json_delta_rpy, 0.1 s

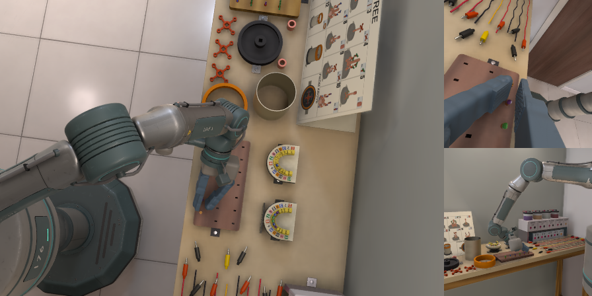R 519 153 50, -16 -78 -60, -98 6 18, 11. Base. Camera 559 135 1301, 0 13 -99, 99 13 1

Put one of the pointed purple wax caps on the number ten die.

{"arm": {"position": {"x": -0.4, "y": -0.2, "z": -1.7}}}
